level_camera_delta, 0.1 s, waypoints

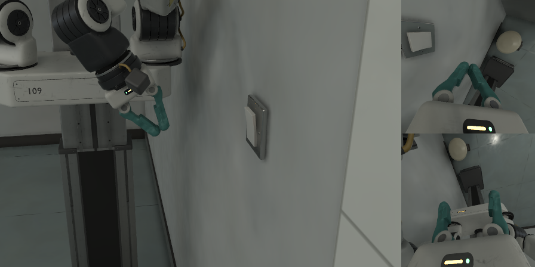R -250 62 811, 0 100 0, -98 0 -18, 72. L -66 254 686, 51 85 10, -84 52 -16, 0. Camera 1463, 0 36 93, 100 -1 0

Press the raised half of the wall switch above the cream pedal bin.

R500499500500500500500 L534501509506500472501
